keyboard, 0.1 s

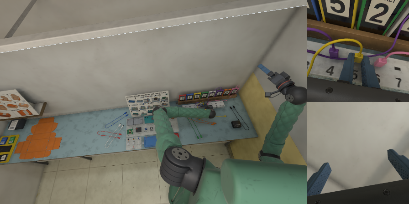R 561 685 578, -27 14 95, -74 -66 -12, 110. L 368 1362 743, -6 61 79, 100 1 7, 15. Base. Camera 1422, -10 85 51, 99 11 0

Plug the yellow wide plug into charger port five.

L> z14
